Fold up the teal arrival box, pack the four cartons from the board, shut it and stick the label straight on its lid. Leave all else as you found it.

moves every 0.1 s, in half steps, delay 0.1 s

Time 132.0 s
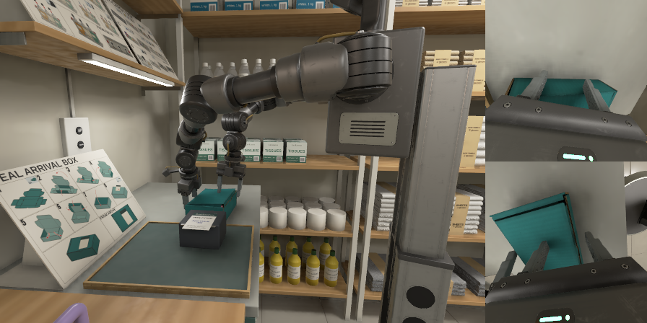C510 R486582500490599502597510478071e525482540 L448588495496593536523466591069e472491421

R502514501501500498500
hold
hold
hold
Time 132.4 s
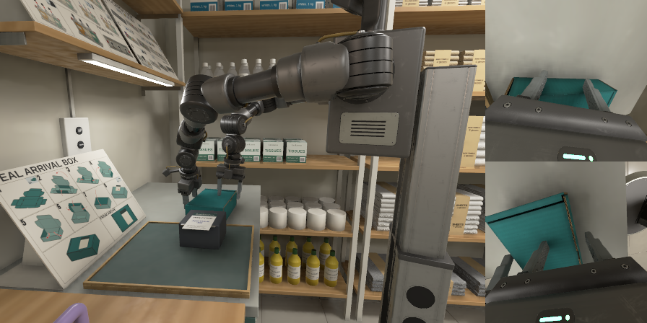C510 R486584500490600502597510478071e524483540 L448588495496593536523466591069e472491421

R495462506498490499460 L492458504
R486422514500476500460 L487420497500500497467
R464420527502448504460 L499426457504500493500
R451454540502424507460e510448513 L519462412507502488500
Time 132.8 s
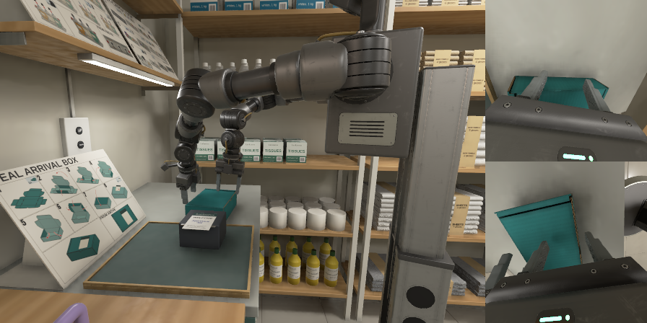C510 R484577502490599501598510485066e525478542 L446580495496593536523466591069e471485419

R441476545505412509460 L526482388512504486500
R436482545505410512464 L526486386510504485500
R437486547507410514500 L527486390510504482500e477488371
R442486550508412515500 L530484392509504484500e488488375
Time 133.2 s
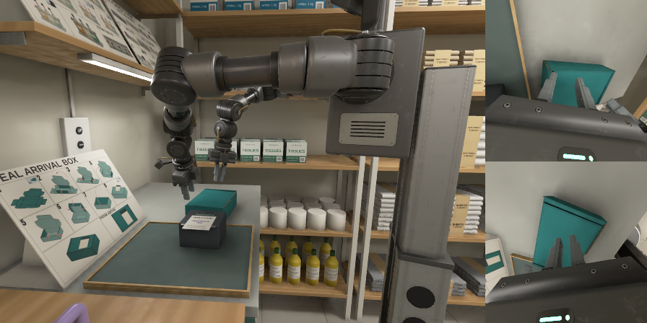C510 R472569510484599496589516544008e527469544 L451574475505591542521458588036e462480393

R443484549509412518500e503494505 L532484391510504485500e496490371
R443484546510414519500e505506509 L531486388510502485500
R454488537510430516500e502516507 L529486388511502483500
R465492526508448512500 L529486388511504483500
